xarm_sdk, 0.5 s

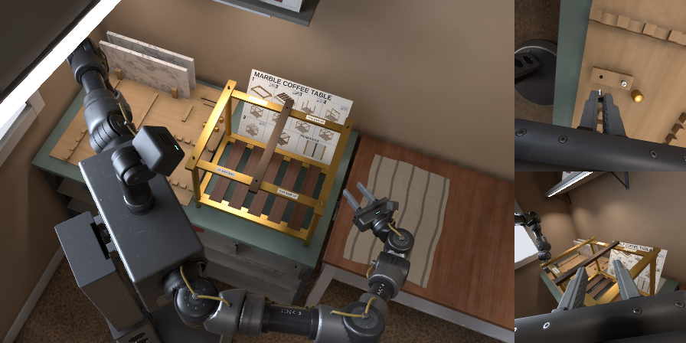R 625 -150 526, 1 99 -14, 100 -1 -1, 40. L 136 484 103, -1 -2 -100, 77 64 -2, 9. Base. Camera -25 -571 1849, 28 40 -87, 87 -49 5
right.set_servo_cartesian([625.2, -149.5, 526.3, -177.4, -82.1, 86.9])
right.set_gripper_position(306)
left.set_servo_cartesian([136.1, 483.9, 102.6, -178.8, 0.1, 130.1])
left.set_gripper_position(68)
base.move(0.0, 0.0, 0.0)

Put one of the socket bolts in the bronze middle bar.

right.set_servo_cartesian([626.0, -150.2, 525.7, -177.2, -82.1, 86.6])
left.set_servo_cartesian([213.8, 425.1, 182.9, -167.9, 0.4, 130.1])
left.set_gripper_position(0)
base.move(-0.1, 0.0, 0.0)
